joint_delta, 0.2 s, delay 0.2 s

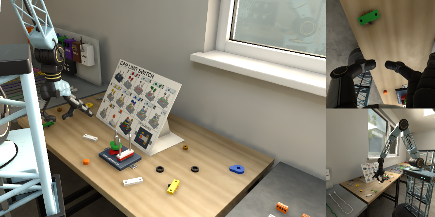R joints 15 28 -10 129 12 23 49, 511 -196 78, 1 0 -100, 11 -99 0, 21, tips 0 -23 158, 30 125 156, 0 21 160, -30 125 157. Torso joints 550. Camera -610 -166 636, 83 -37 -43, -39 -92 3

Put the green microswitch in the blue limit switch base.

R340560394441637534869499t500500500i500500500m500500500r500500500
